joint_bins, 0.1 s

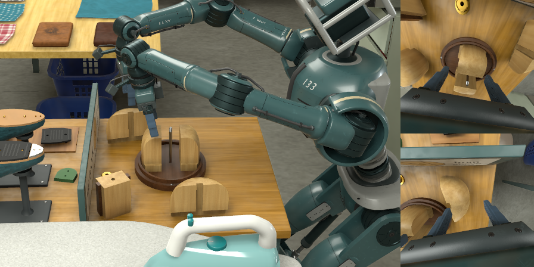R joints 113 21 -117 58 -62 87 -162, 592 -187 132, 0 1 -100, 22 -98 -1, 75. L joints 110 1 -107 51 -55 98 -132, 521 12 149, -20 0 -98, 2 -100 0, 83. Torso joints 265. Base. Camera 523 1572 1039, -7 -86 -51, -100 7 3

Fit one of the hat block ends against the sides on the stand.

130 125 123 127 133 126 128 174 135 143 123 153 129 119 135 174 128 128 128 128
